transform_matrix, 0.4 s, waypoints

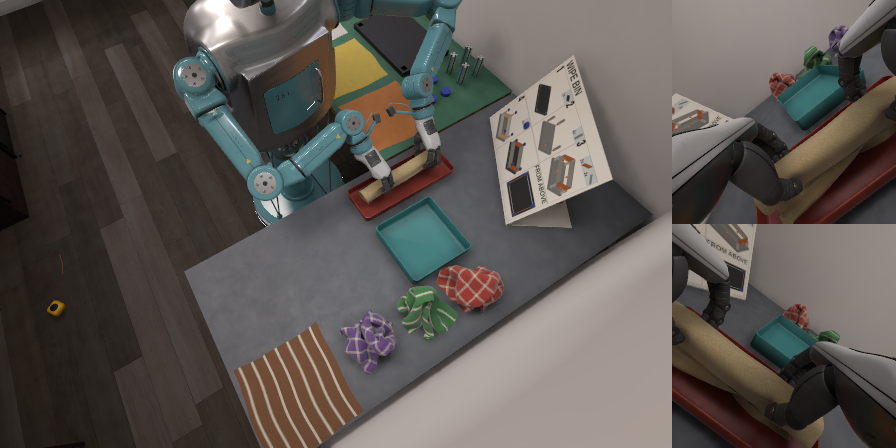R 488 54 826, 9 13 -99, 98 -16 7, 29, tips 15 25 124, 22 69 126, 4 69 126. L 511 202 828, 5 -11 -99, -99 14 -7, 28, tips 15 -26 124, 22 -69 125, 4 -70 125. Base. Camera 889 -411 1781, -36 25 -90, 64 76 -5
right matrix: 0.148 0.985 0.089 0.488 0.978 -0.159 0.133 0.054 0.145 0.067 -0.987 0.826; gripper: 0.029; thumb: 0.015 0.025 0.124; index: 0.022 0.069 0.126; middle: 0.004 0.069 0.126
left matrix: -0.148 -0.988 0.050 0.511 -0.983 0.142 -0.113 0.202 0.104 -0.066 -0.992 0.828; gripper: 0.028; thumb: 0.015 -0.026 0.124; index: 0.022 -0.069 0.125; middle: 0.004 -0.070 0.125
base: 0.000 0.000 0.000

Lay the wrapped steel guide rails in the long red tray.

right matrix: 0.144 0.987 0.063 0.499 0.979 -0.152 0.139 0.052 0.146 0.042 -0.988 0.813; gripper: 0.014; thumb: 0.018 0.056 0.113; index: 0.021 0.047 0.119; middle: 0.004 0.059 0.122
left matrix: -0.145 -0.989 0.019 0.522 -0.984 0.142 -0.104 0.200 0.100 -0.034 -0.994 0.815; gripper: 0.014; thumb: 0.018 -0.054 0.114; index: 0.021 -0.050 0.119; middle: 0.004 -0.062 0.122
